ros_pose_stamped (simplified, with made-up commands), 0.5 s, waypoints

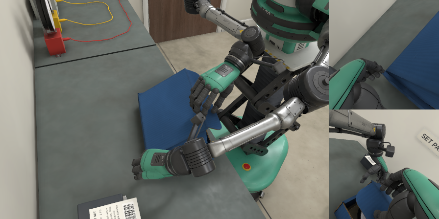R 487 248 172, 32 11 -94, 90 27 34, 41, tips 13 19 125, 21 74 126, 4 75 126, -13 75 121, -28 76 110. L 655 296 57, -16 -17 -97, -77 63 2, 85, tips 15 3 124, 21 -97 126, 4 -96 125, -12 -97 122, -28 -97 106. Base. Camera 797 648 687, -28 -64 -72, -92 40 1
right_pose: {position: {x: 0.4867, y: 0.2480, z: 0.1718}, orientation: {x: 0.587, y: 0.791, z: 0.143, w: 0.097}}
right_gripper: {position: 0.0408}
right_thumb: {thumb_x: 0.0133, thumb_y: 0.0187, thumb_z: 0.1248}
right_index: {index_x: 0.0212, index_y: 0.0744, index_z: 0.1257}
right_middle: {middle_x: 0.0039, middle_y: 0.0746, middle_z: 0.1256}
right_ring: {ring_x: -0.0129, ring_y: 0.0745, ring_z: 0.1213}
right_little: {little_x: -0.0277, little_y: 0.0763, little_z: 0.1095}
left_pose: {position: {x: 0.6551, y: 0.2963, z: 0.0572}, orientation: {x: 0.426, y: -0.897, z: 0.042, w: 0.110}}
left_gripper: {position: 0.0850}
left_thumb: {thumb_x: 0.0148, thumb_y: 0.0034, thumb_z: 0.1241}
left_index: {index_x: 0.0210, index_y: -0.0969, index_z: 0.1257}
left_middle: {middle_x: 0.0039, middle_y: -0.0964, middle_z: 0.1254}
left_ring: {ring_x: -0.0123, ring_y: -0.0968, ring_z: 0.1218}
left_little: {little_x: -0.0279, little_y: -0.0975, little_z: 0.1059}
base: {forward: 0.0000, left: 0.0000, turn_left: 0.000}

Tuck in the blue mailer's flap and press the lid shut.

right_pose: {position: {x: 0.4825, y: 0.2556, z: 0.1642}, orientation: {x: 0.638, y: 0.749, z: 0.142, w: 0.114}}
right_gripper: {position: 0.0406}
right_thumb: {thumb_x: 0.0155, thumb_y: 0.0188, thumb_z: 0.1247}
right_index: {index_x: 0.0212, index_y: 0.0738, index_z: 0.1256}
right_little: {little_x: -0.0276, little_y: 0.0765, little_z: 0.1095}
left_pose: {position: {x: 0.6511, y: 0.2737, z: 0.0543}, orientation: {x: 0.360, y: -0.926, z: 0.035, w: 0.112}}
left_gripper: {position: 0.0849}
left_thumb: {thumb_x: 0.0148, thumb_y: 0.0033, thumb_z: 0.1241}
left_index: {index_x: 0.0209, index_y: -0.0972, index_z: 0.1256}
left_middle: {middle_x: 0.0039, middle_y: -0.0966, middle_z: 0.1254}
left_ring: {ring_x: -0.0123, ring_y: -0.0970, ring_z: 0.1218}
left_little: {little_x: -0.0278, little_y: -0.0975, little_z: 0.1062}
base: {forward: 0.0000, left: 0.0001, turn_left: 0.000}
